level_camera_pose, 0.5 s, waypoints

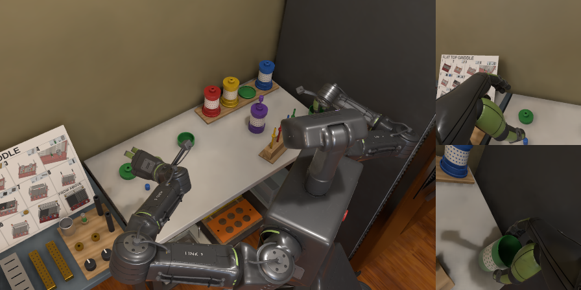R 461 1219 1259, -1 100 0, 28 0 96, 65, tips 16 6 125, 23 88 126, 6 84 126, -10 40 66, -21 39 59. L -169 1065 860, -9 77 63, 92 31 -25, 81, tips 15 1 124, 24 -95 125, 6 -95 125, -10 -40 66, -22 -40 60. Base. Camera 2148, 4 75 66, 100 -5 0
R615805565499600500528500596065t500500500i500500500m500500500r500500500l500500500 L458766465491577563592531475081t500500500i500500500m500500500r500500500l500500500 B500500500

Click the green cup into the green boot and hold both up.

R615805565500600501528500596041t499510500i500489500m500495500r500501500 Lt500501500
